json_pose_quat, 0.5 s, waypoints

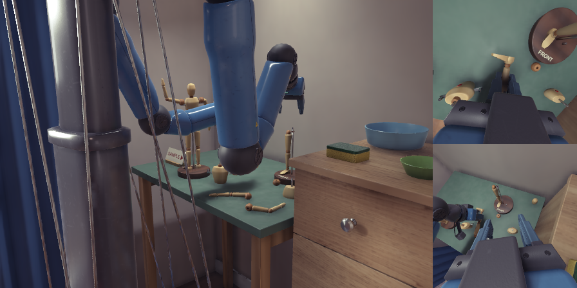R 517 -124 298, 67 23 -70, 32 -95 -1, 57. L 572 66 67, 19 -9 -98, 8 -99 11, 16. Base. Camera -583 -714 474, 76 61 -23, 63 -78 -2
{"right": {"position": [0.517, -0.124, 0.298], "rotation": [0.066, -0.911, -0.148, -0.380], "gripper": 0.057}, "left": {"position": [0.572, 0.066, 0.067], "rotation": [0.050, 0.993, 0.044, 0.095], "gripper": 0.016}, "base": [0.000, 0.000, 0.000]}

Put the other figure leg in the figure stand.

{"right": {"position": [0.506, -0.074, 0.299], "rotation": [0.070, -0.830, -0.342, -0.435], "gripper": 0.042}, "left": {"position": [0.576, 0.033, 0.121], "rotation": [0.242, 0.941, 0.232, -0.034], "gripper": 0.000}}
